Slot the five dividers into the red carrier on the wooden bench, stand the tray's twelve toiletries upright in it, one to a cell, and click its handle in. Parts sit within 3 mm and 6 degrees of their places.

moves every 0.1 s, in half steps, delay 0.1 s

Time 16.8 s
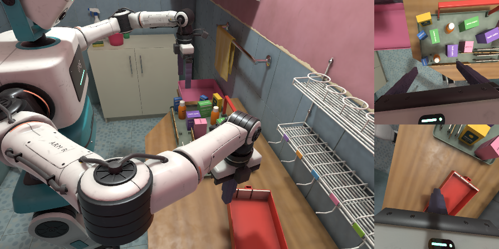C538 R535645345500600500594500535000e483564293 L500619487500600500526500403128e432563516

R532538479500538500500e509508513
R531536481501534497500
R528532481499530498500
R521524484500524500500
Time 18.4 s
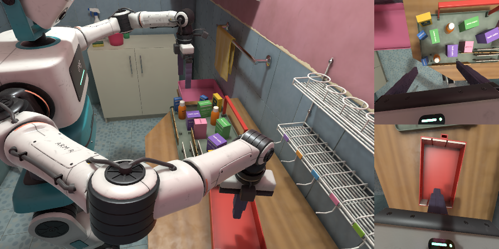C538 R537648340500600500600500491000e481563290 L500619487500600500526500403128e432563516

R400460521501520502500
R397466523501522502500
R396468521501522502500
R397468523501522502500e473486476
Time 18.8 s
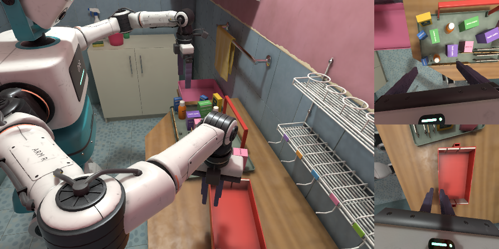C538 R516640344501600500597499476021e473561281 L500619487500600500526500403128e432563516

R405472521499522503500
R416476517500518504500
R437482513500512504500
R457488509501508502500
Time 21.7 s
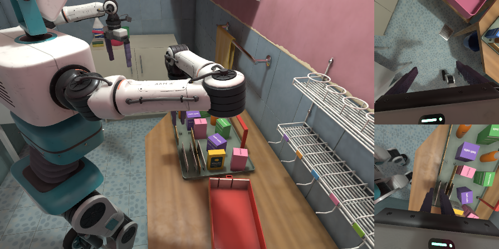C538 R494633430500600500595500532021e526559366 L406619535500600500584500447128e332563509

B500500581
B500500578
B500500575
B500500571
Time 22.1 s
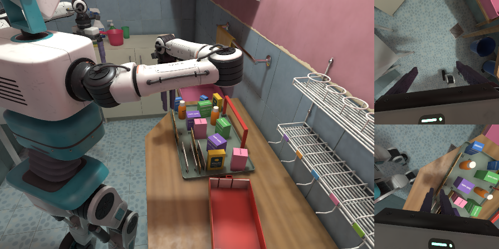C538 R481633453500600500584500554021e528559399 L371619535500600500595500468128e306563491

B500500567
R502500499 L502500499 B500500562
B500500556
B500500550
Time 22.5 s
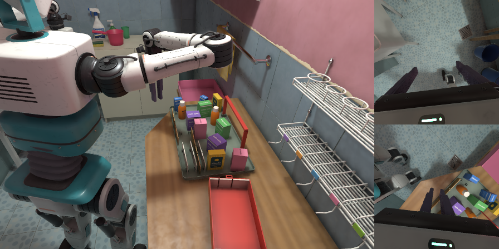C538 R467633470500600500572500570021e524559424 L343619528500600500599500488128e288563473

B500500544
B500500537
B500500530
R502500499 L503500501 B500500523
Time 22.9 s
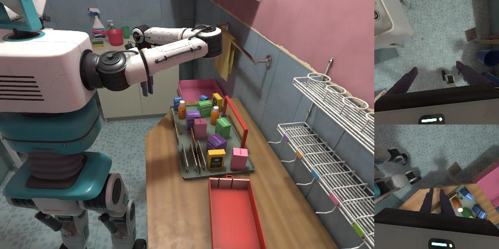C538 R457633479500600500562500578021e519559440 L326619521500600500600500500128e279563461

B500500515
R502500499500502500500 L503500501 B500500507
B505500501
B516500500
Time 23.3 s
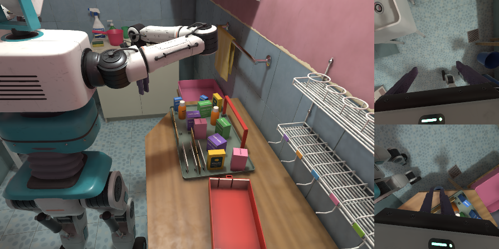C538 R453633481500600500560500580021e518559444 L321619518500600500600500504128e278563458

B530500500
R500502504500500500500 B542500500
B552500500
B559500500
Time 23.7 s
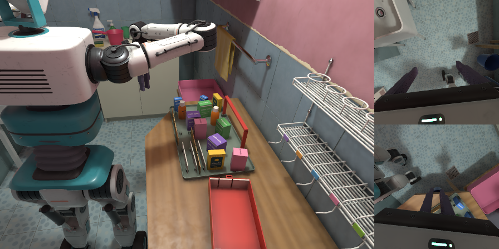C538 R453633495500600500560500580021e517559460 L321619532500600500600500504128e277563475

B562500500
B560500500
B555500500
B546500500
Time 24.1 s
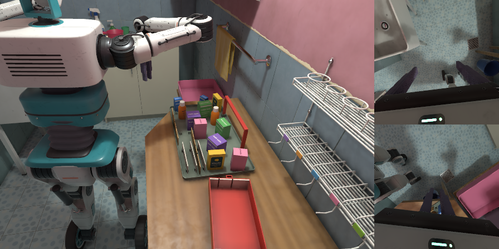C538 R452633522500600500560500580021e516559486 L320619559500600500600500504128e276563501

B535500500
B523500500
hold
B501500495
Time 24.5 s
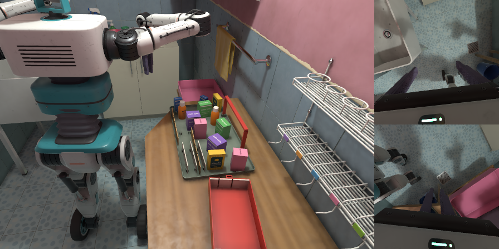C538 R451633536500600500560500580021e516559497 L319619573500600500600500504128e276563513

B498500486
B499500475
L502502504 B500500465
B501500455
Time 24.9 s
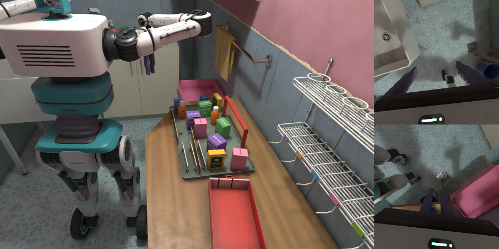C538 R456633531500600500564500577021e519559488 L326619576500600500600500499128e281563520

R502500499 L503500501 B501500447
B501500439
B501500433
B500500428
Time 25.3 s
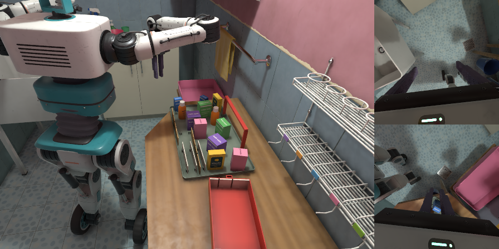C538 R470633519500600500576500565021e525559464 L349619585500600500598500482128e296563538

B500500424
L502498499 B500500422
B500500421
B500500421
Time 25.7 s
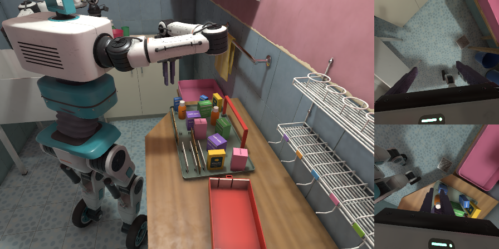C538 R485633498500600500589500545021e525559431 L383619590500600500592500460128e321563557

R499500498 B500500423
B500500426
B500500431
L498500501 B500500436
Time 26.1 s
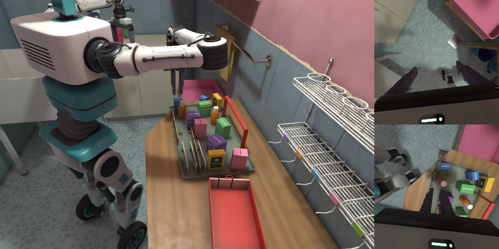C538 R494633475500600501597500524021e519559401 L416619588500600500580500440128e348563570

B500500443
B500500451
B500500460
L498500501 B500500470
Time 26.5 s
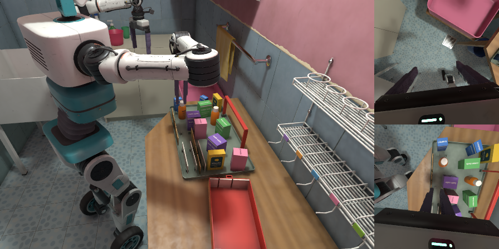C538 R498633457500600501600500507021e510559381 L439619581500600500569500428128e367563575

R501500502 B500500480
L498500501 B500500491
R499500503 L498500501
hold
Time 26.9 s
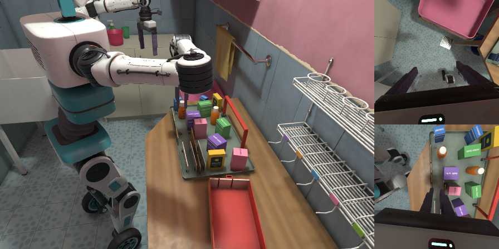C538 R498633452500600501600500502021e508559377 L446619579500600500565500424128e372563575

hold
hold
R497506504500498500500
R493512508500496500500
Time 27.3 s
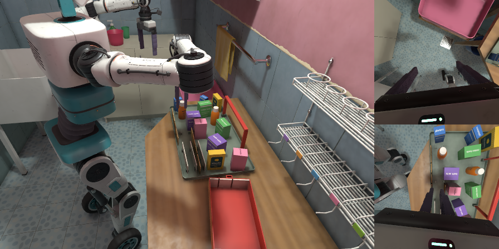C538 R498633452500600500600500503021e509559378 L446619579500600500565500424128e371563575

R485522515500492500500
R479532520500488500500
R475540525500486500500
R473540526500486500500
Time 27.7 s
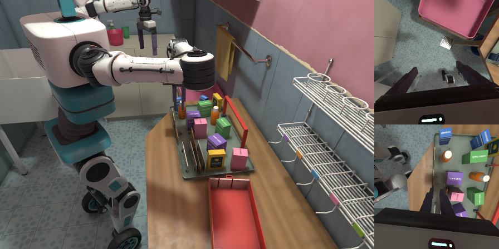C538 R494640456500600500599500511021e511560384 L446619579500600500565500424128e371563575

R479532520500490500500
R486522512502494499500
R494510506503496501500
R497504504
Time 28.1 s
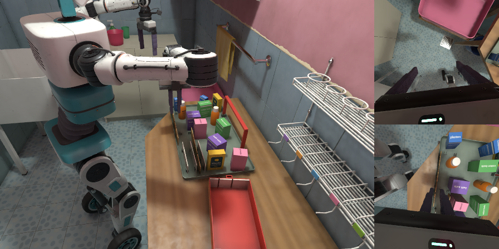C538 R491645459500600500599500517021e512562389 L446619579500600500565500424128e371563575

R499500503500500500500
hold
hold
hold
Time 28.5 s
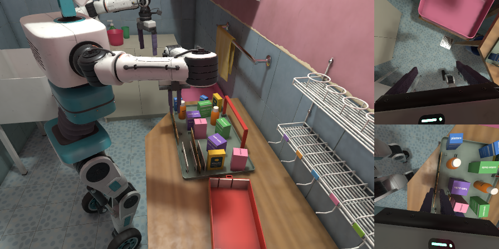C538 R490645460500600500599500517021e513562390 L446619579500600500565500424128e371563575

R501510497
R501524497
R501544497
R500560500e505516513
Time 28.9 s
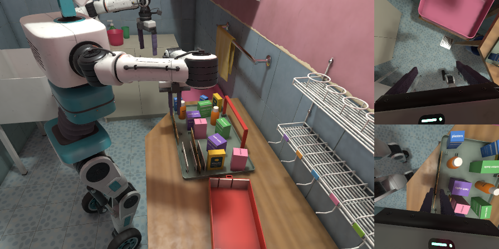C538 R491650459500600500599500517021e513564390 L446619579500600500565500424128e371563575

R500570500
R500566500
R500550500
R500530500
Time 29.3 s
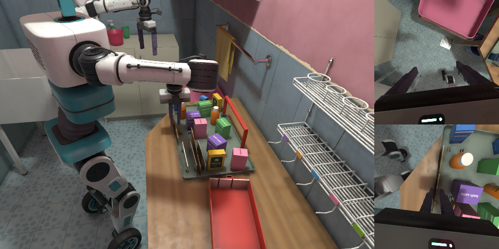C538 R491664459500600500599500517021e514569393 L446619579500600500565500424128e371563575

R500514500
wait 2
R500498500500500500479
hold
R500500500
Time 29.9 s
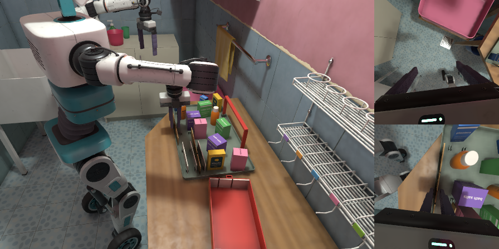C538 R491665459500600500599500517021e514570394 L446619579500600500565500424128e371563575

hold
hold
hold
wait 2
R500490500
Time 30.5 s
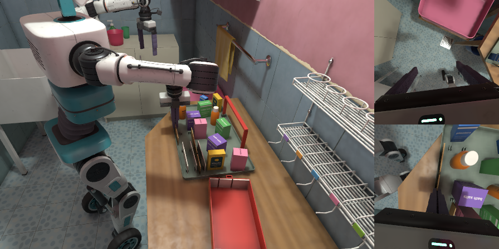C538 R491665459500600500599500517002e514570394 L446619579500600500565500424128e371563575

R501478497
R502460495
R502448483499500503500
R508452451498502505500
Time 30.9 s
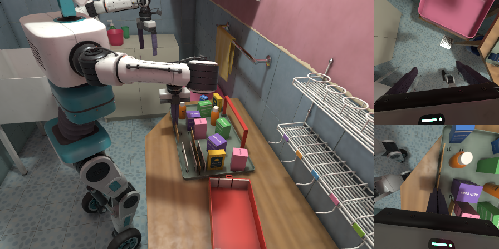C538 R491657458500600500599500517002e513567389 L446619579500600500565500424128e371563575

R514466416498504508500
R519478399498506510500
R520484397498506510500
R519486395496504509500
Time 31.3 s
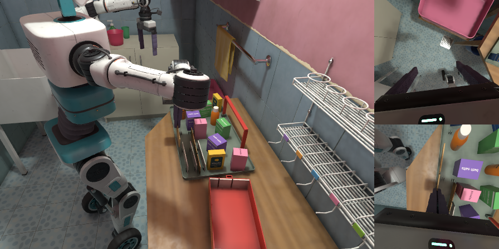C538 R494652438493600501599507513002e502568364 L446619579500600500565500424128e371563575

R522486396496504509500
R524488397496504509500
R529490396496504509500e419530432
R534490398498506508500
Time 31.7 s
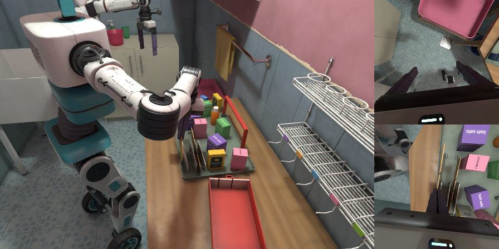C538 R500649415486599499599514510002e484574345 L446619579500600500565500424128e371563575

R537490399498506510500
R539488398496504509500
R542488401496504509500
R545490401496504509500e476508488
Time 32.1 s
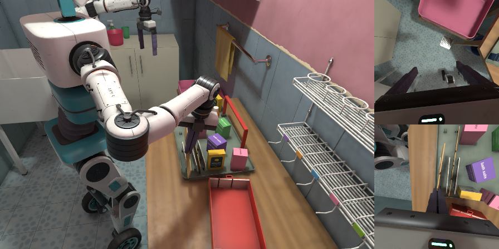C538 R507646394479598500598521506002e471577338 L446619579500600500565500424128e371563575

R548490402498504508500e486508494
R552488407497504506500e500500500
R554490406497504506500e512494505
R557492406498504508500e520484508
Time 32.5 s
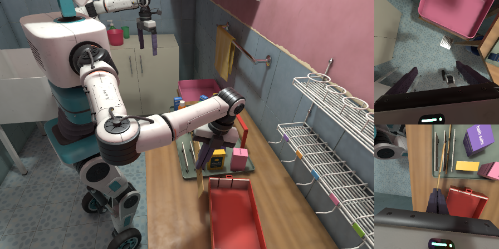C538 R518644373473596501596527503002e470578337 L446619579500600500565500424128e371563575

R558494408498504508500e533478514
R559500410497504506500
R557510411497504506500
R547528423496502505500
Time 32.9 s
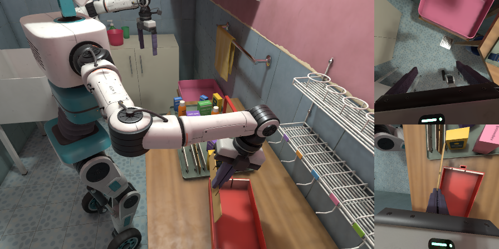C538 R529644353466594502594534499002e478574341 L446619579500600500565500424128e371563575

R539538441496502502500
R526540464496500502500
R514534484
R506520494
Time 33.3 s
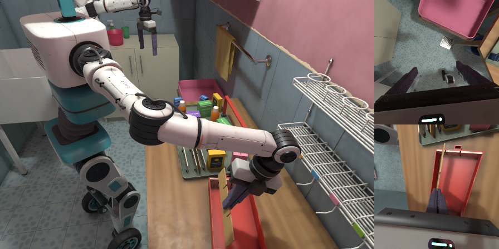C538 R535652345464593501593536499002e486572347 L446619579500600500565500424128e371563575

R502508499
hold
hold
hold
R501502502
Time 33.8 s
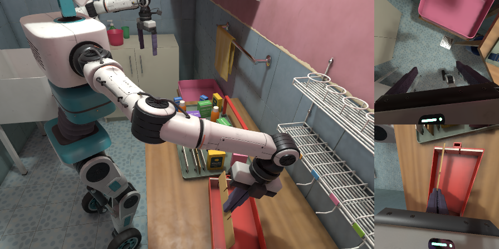C538 R535653345465593501593535498002e486572347 L446619579500600500565500424128e371563575

R502504504
R501506502
R500508500499500498500
R500508500
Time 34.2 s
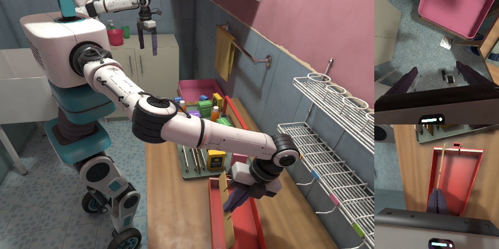C538 R535654345465594501594535498002e486572347 L446619579500600500565500424128e371563575

hold
R500504500
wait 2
R502502499
hold
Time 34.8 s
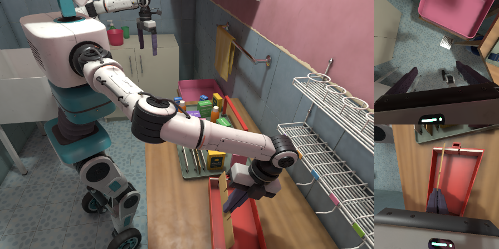C538 R535655345465594502594535498002e486572347 L446619579500600500565500424128e371563575

R504502500
R504502500501500497500
R502504499500500487500
R497504499499500473500
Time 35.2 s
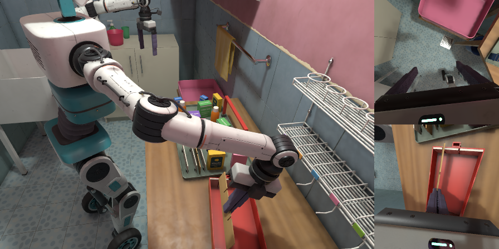C538 R535655345466594501594534498002e484573345 L446619579500600500565500424128e371563575

R496504500500500466500e417518447
R495504498500500466500
R495506498499500469500
R494504501500500470500
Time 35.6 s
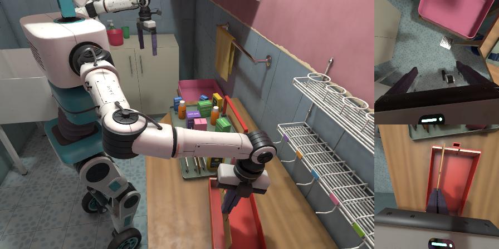C538 R534656345489599500599511498002e466576335 L446619579500600500565500424128e371564575

R496500502501500481500
hold
hold
hold
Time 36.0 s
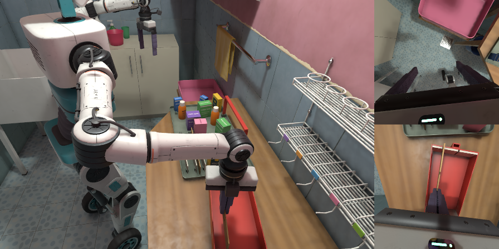C538 R533656345501600500600499498002e460576333 L446619579500600500565500424128e371563575

R500510500
R500522500e501510502
R500536500
R500542500
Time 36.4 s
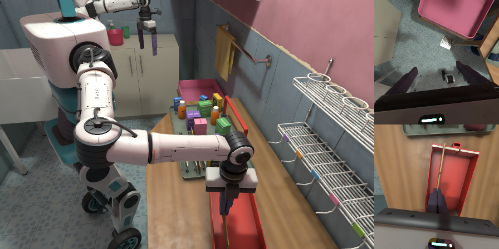C538 R533659345500600500600500498002e460578334 L446619579500600500565500424128e371563575

R499536498
R499522498500500500513
R498510501
hold
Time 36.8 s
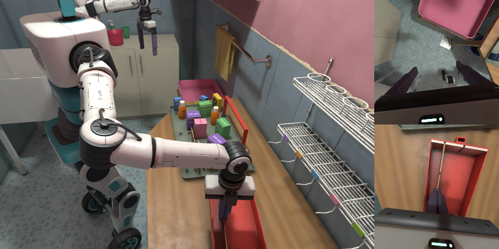C538 R533665345500600500600500498002e462578334 L446619579500600500565500424128e371563575

hold
hold
R500502500
R500500500
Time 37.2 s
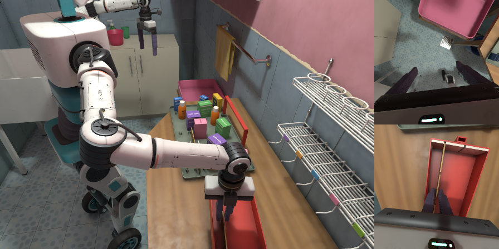C538 R533666345500600500600500498015e462578334 L446619579500600500565500424128e371563575

hold
hold
R500490500
R500478500
